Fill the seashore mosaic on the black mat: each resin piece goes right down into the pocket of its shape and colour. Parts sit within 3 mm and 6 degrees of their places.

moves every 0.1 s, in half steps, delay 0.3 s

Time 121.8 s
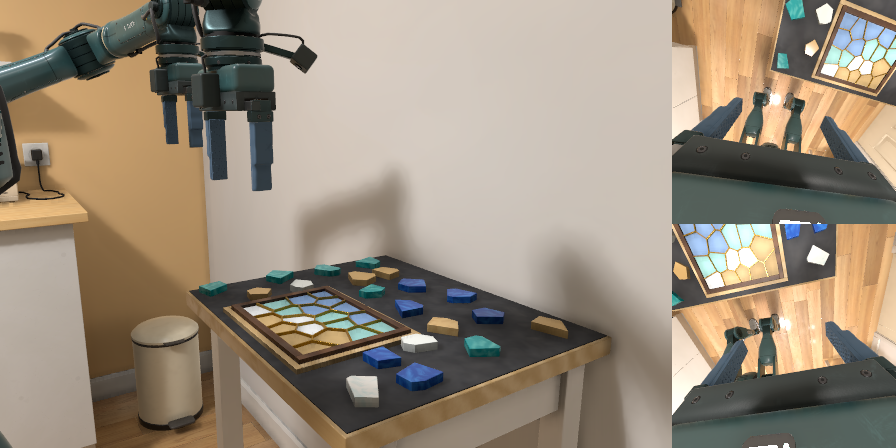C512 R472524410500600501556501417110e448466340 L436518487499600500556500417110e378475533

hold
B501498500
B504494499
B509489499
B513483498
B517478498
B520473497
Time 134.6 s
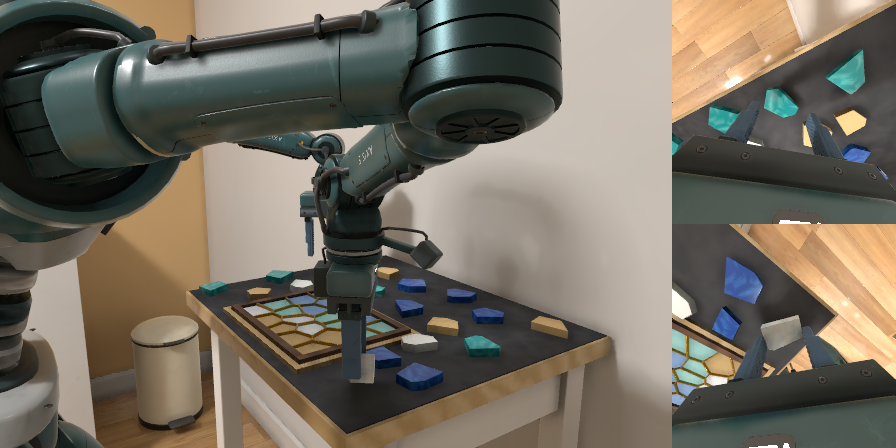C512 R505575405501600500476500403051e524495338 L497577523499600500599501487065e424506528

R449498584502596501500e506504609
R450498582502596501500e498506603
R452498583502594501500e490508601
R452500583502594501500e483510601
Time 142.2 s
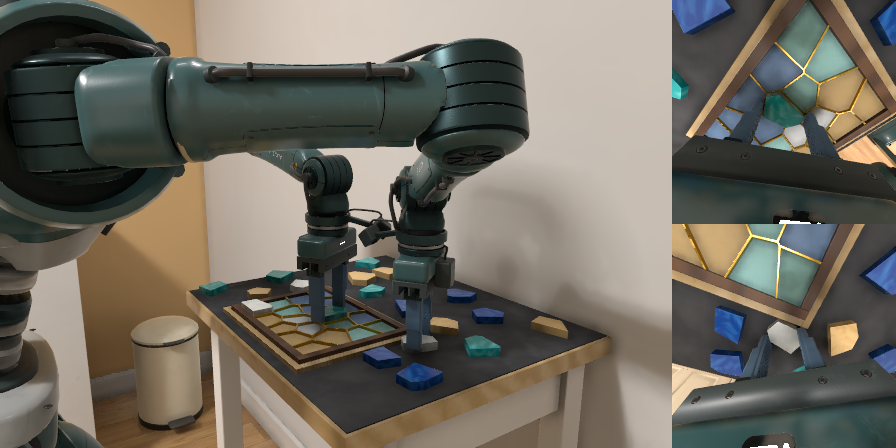C512 R530583434500600500539500592038e528502363 L498583456499600500453499412058e448508509

R473474513500446500500 L472480563500450500500
R462484518500426500500 L460488588500430500500
R457492522500414500500 L454494601500420500500
R455496521500412500500e498494525 L453498603500418500500
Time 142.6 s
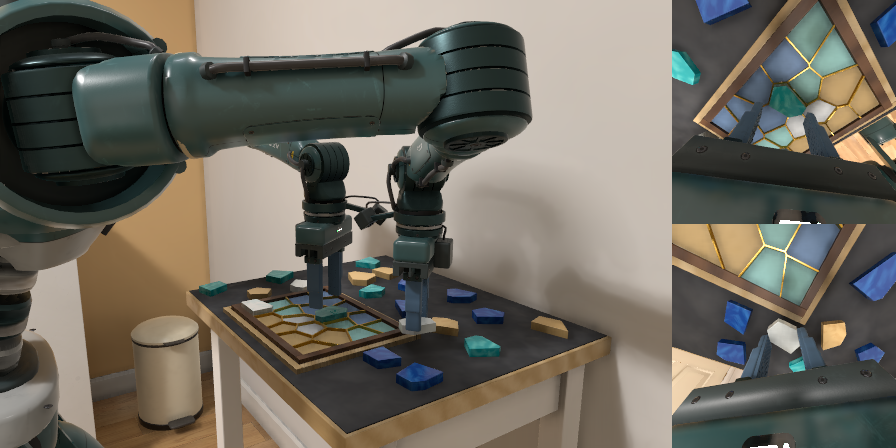C512 R527575435500600500523500597038e528498363 L495577461499600500466500406058e443504515

R457498520500412500500e497492527 L453500603500416500500
R457498520502410501500 L453502603500416500500
R457498522500410500500 L453504603499418502500
R457498522500410500500 L453506603499418502500e416494527
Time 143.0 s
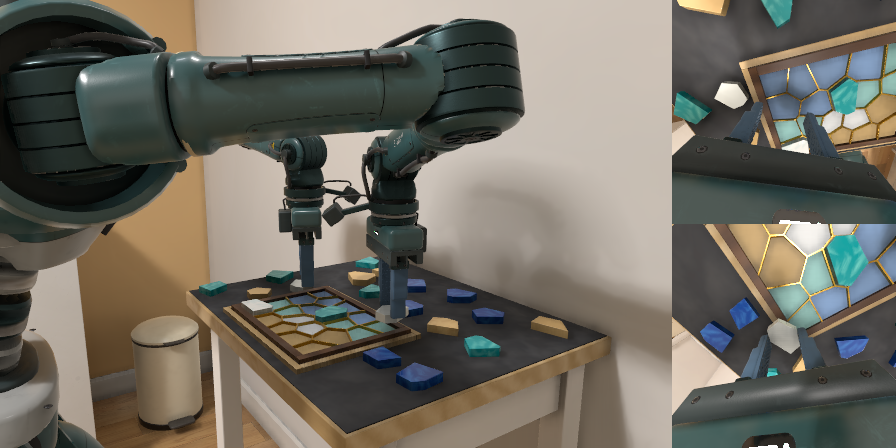C512 R518573439501600500460500592038e527497368 L485576483500600500526500403058e424503528

R455500521500412500500 L457510593502426501500
R457500520500412500500 L465518573502442501500
R457500520500410500500 L478518545502462501500
R457502520499410502500 L492508521500484500500
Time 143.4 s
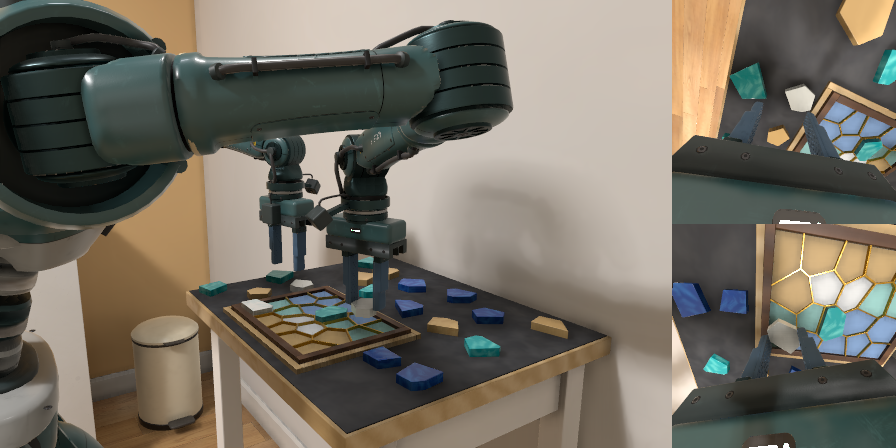C512 R509573444501600500411501545038e527497374 L475577506500600499578500438058e406503534

R457502520499412502500 L500502504500496500500
R457502522502412501500
R457504522502410501500
R457506520500410500500
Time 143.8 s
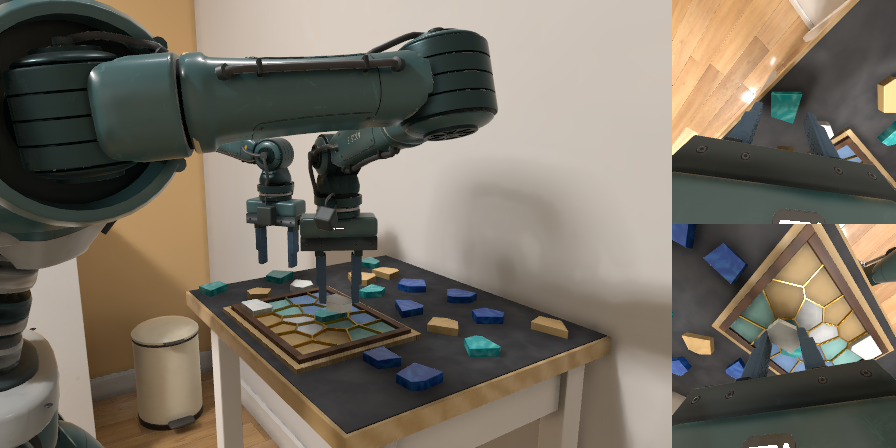C512 R499573448500600499402500479038e525499381 L471579514500600499591500458058e402504535

R460508517500420500500e487500535
R469514516500436500500
R480514509500458500500
hold
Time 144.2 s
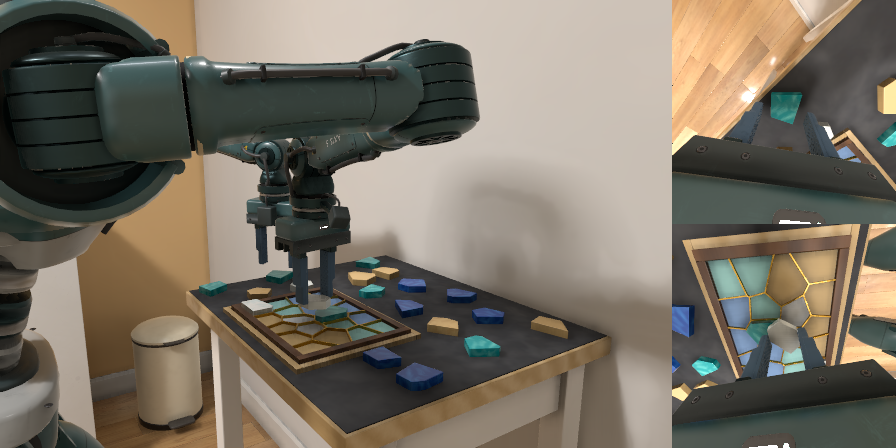C512 R489574453501600500437500423038e523500389 L471579514499600500591500458058e402504535

hold
R500500500500500500500
hold
hold
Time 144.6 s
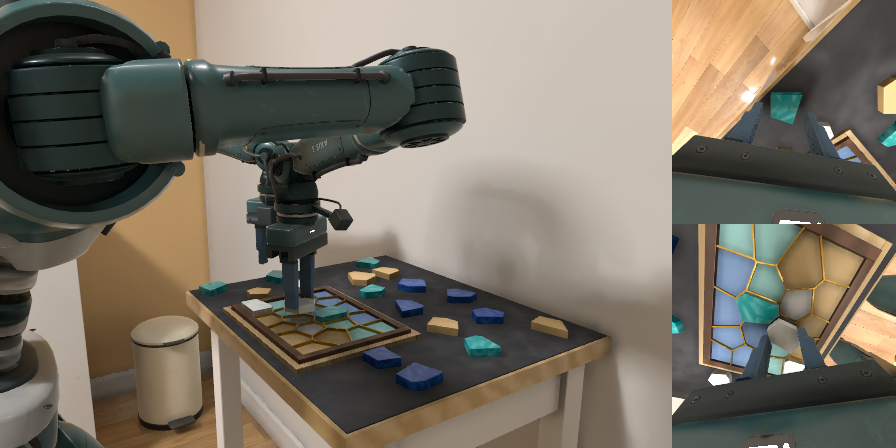C512 R486576454501600499458500409038e522500391 L471579514499600500591500458058e402504535

R499506502 L498512499500500500496
R497514501 L498522499
R497518501 L498524499500502500500
R498518499 L500520500
R500514500 L500512500
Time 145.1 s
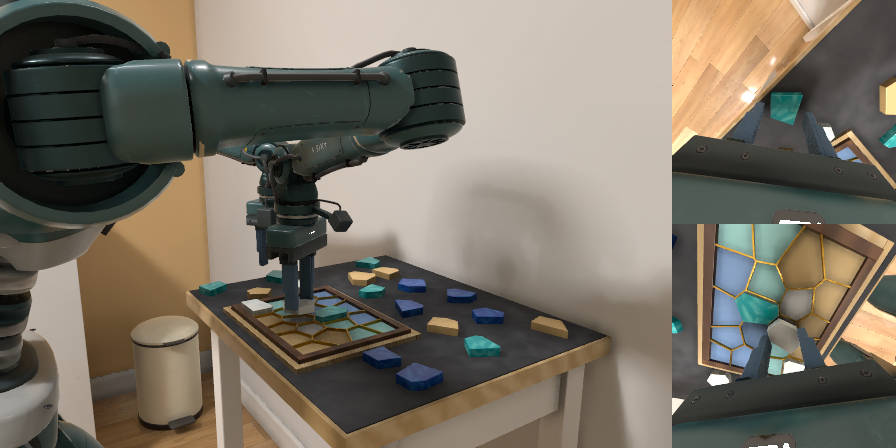C512 R486578454501600499458500409038e522501392 L471582514499600500591500458054e403505535

R500510500
R500506500
hold
hold
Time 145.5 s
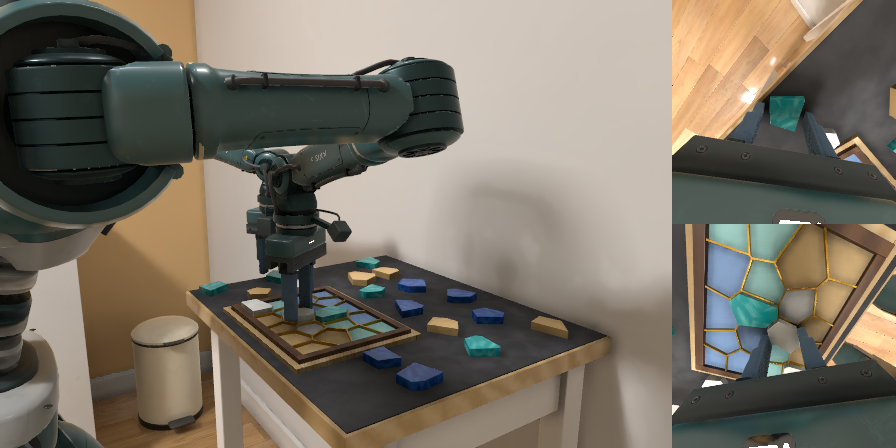C512 R485581454501600499458500409038e522503392 L471584514499600500590500457054e403507535

R500502500500500500510 L500500500500500500483
R500502500500500500505
hold
hold
hold
